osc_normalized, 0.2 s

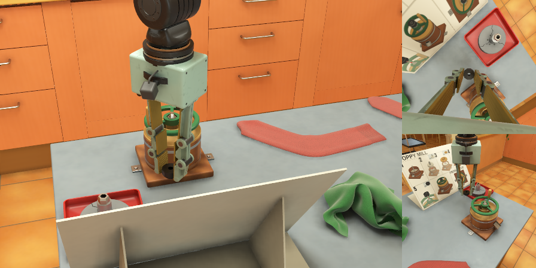R 702 459 110, 1 1 -100, 76 65 1, 34. Camera -110 643 706, 81 -25 -53, -29 -96 1

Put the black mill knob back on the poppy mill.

[0.106, -0.030, 0.248, 0.008, -0.009, 0.332, 0.75]
